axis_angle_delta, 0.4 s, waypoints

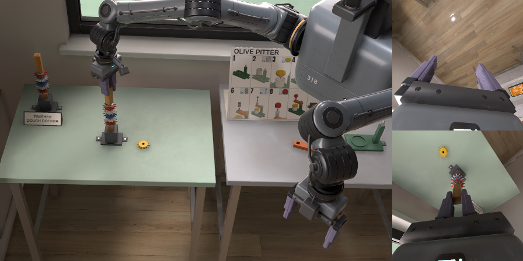R 478 -578 244, 0 0 -100, 99 15 0, 22. L 593 245 460, 0 0 -100, 0 100 0, 94. Base. Camera 1263 458 1390, -54 -44 -72, -69 72 7

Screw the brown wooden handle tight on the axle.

right position: 0.0 0.0 0.1; rotation: 0.00 0.00 -1.00 24.4; gripper: 2.0
left position: 0.0 0.0 0.0
base: 0.0 0.0 0.0
